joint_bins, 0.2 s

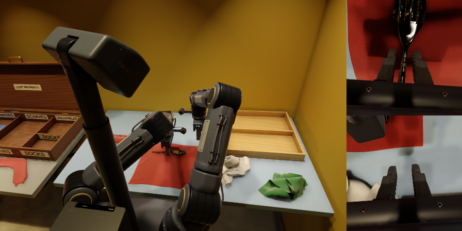R joints -6 41 3 83 -25 62 -69, 539 -167 892, 0 0 -100, 100 0 0, 22. L joints -58 80 -63 81 -128 -61 82, 509 -6 796, 0 0 -100, -100 0 0, 24. Torso joints 465. Base. Camera -358 -233 1634, 81 17 -56, 16 -98 -7

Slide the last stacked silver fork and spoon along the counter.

128 128 128 128 128 128 128 52 128 128 128 128 128 128 128 46 128 128 128 128
